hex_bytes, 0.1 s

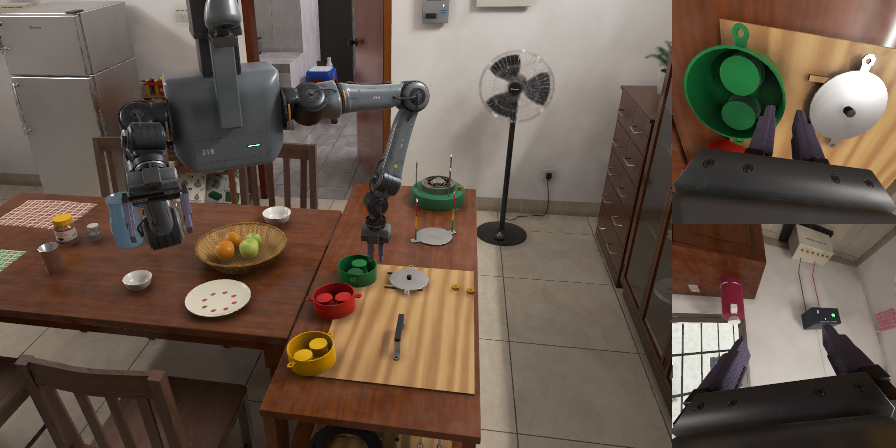R -354 523 1008, 24 62 -75, 95 0 31, 94. L 102 1049 1764, 0 100 0, 97 0 -24, 24. Base. Camera 1144, -2 46 89, 100 3 0

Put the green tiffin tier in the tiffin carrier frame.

8008008008008008000007FE7FC80D800800800BDF800800800
